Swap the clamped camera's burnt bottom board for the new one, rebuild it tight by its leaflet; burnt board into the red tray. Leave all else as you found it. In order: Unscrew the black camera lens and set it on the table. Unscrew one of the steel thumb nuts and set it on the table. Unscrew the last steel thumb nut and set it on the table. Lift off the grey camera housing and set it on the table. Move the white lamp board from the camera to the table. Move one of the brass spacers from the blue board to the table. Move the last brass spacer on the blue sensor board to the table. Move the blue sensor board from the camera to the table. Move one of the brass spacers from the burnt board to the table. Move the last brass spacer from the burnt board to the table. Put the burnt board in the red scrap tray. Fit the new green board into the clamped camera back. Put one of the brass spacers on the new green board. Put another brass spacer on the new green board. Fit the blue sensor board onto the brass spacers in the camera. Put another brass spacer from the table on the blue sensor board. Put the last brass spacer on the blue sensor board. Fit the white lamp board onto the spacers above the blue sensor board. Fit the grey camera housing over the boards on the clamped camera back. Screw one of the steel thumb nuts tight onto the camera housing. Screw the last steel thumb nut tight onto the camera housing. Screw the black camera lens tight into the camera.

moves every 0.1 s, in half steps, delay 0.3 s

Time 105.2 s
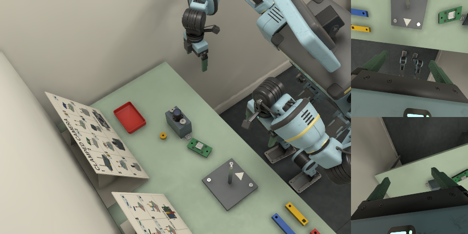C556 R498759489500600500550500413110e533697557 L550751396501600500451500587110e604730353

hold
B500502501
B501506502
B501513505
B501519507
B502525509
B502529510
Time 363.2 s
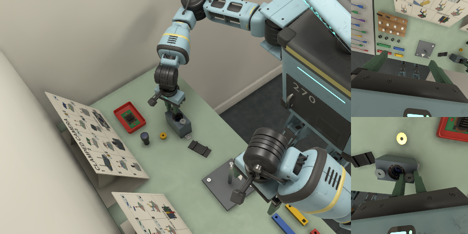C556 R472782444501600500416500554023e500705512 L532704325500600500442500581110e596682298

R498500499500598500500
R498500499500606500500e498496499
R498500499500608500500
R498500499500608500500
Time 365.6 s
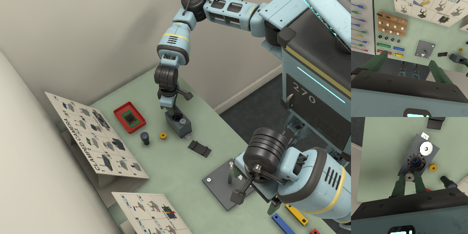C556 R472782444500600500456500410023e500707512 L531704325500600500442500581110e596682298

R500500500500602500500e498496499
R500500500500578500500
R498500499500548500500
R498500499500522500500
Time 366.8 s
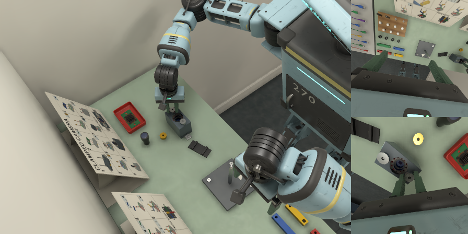C556 R472782444500600500400500503023e500707513 L532704325500600500442500581110e596682298

R502500501500496500500
R502500501500476500500
R500500500500448500500
R500500500500422500500
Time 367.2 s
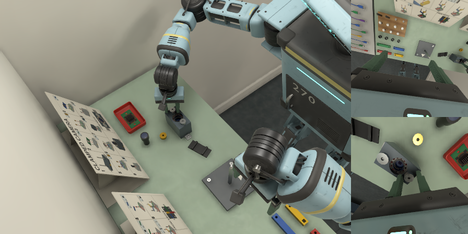C556 R472782444500600500400500502035e500707513 L531704325500600500442500581110e596682298

R500500500500402500500
R500500500500394500500
R500500500500394500500e498490499
R500500500500392500500
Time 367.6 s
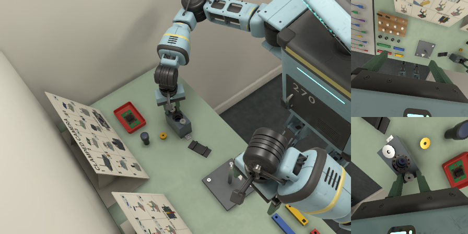C556 R472782444500600500410500457035e501707513 L531704325500600500442500581110e596682298

R500498500500390500500
R502500501500392500500
R500500500500394500500
R500500500500394500500
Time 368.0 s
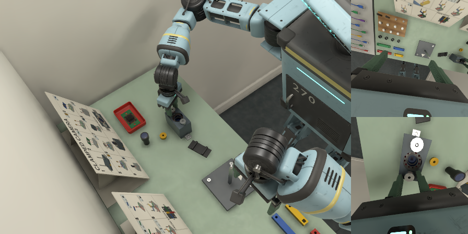C556 R472782444501600500471500404035e500706513 L531704325500600500442500581110e596682298

R500500500500392500500
R500500500500390500500e499494497
R500500500499392502500
R500500500499392502500
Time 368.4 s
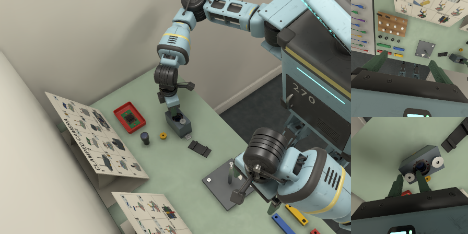C556 R472782444501600500550499413035e500707513 L531704325500600500442500581110e596682298

R500502500502392501500
R498500499502392501500
R500500500500394500500
R500500500500392500500e498492499
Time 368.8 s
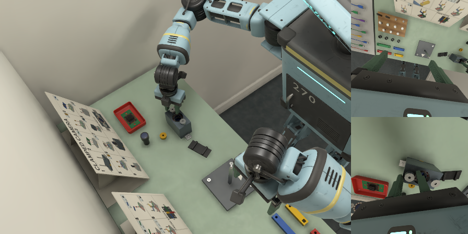C556 R472782444500600500598500478035e500706512 L531704325500600500442500581110e596682298

R500500500500392500500
R500498500500392500500
R500500500500392500500
R500500500500392500500
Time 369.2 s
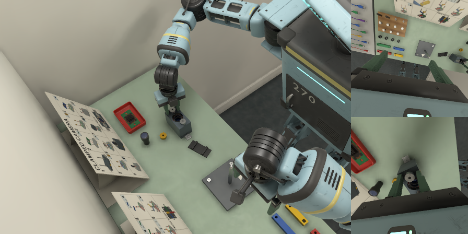C556 R472782444500600500576500565035e500705512 L531704325500600500442500581110e596682298

R500500500499392502500
R500500500499392502500e500494500
R500500500500392500500
R500500500500392500500
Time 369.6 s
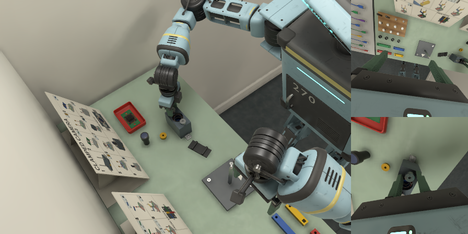C556 R472782444501600500515500599035e500706512 L531704325500600500442500581110e596682298

R502502501500398500500
R500500500500424500500
R500498500500452500476
R500500500500476500500
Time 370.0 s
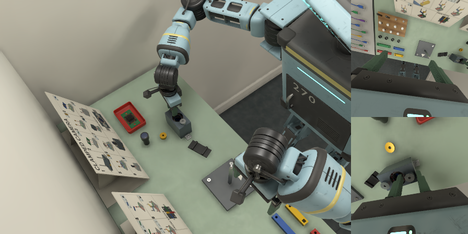C556 R472782444500600500438500578035e500705512 L531704325500600500442500581110e596682298

hold
hold
hold
hold
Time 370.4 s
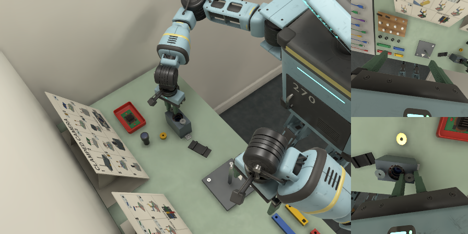C556 R472782444501600500416501554024e500705512 L531704325500600500442500581110e596682298

R500500500500526500500
R500500500500554500500
R500500500500580500500e498494499
R500500500500598500500
R500500500500604500500
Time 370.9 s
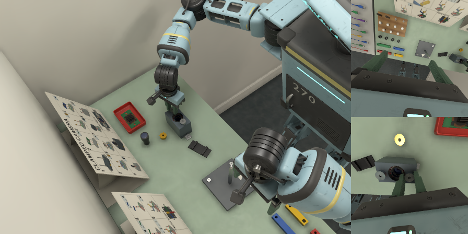C556 R472782444500600500429500570024e500706512 L531704325500600500442500581110e596682298

R500500500500606500500
R500500500500608500500
R500500500500608500500
R500500500500608500500e499496497
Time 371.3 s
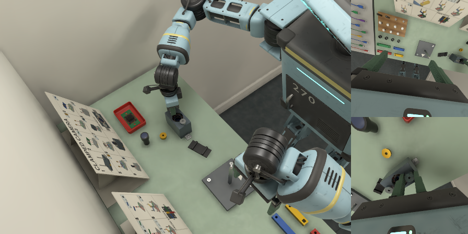C556 R472782444500600500498500600024e500705512 L531704325500600500442500581110e596682298

R500500500500608500500
R500500500500608500500
R500500500500610500500
R500500500498610499500
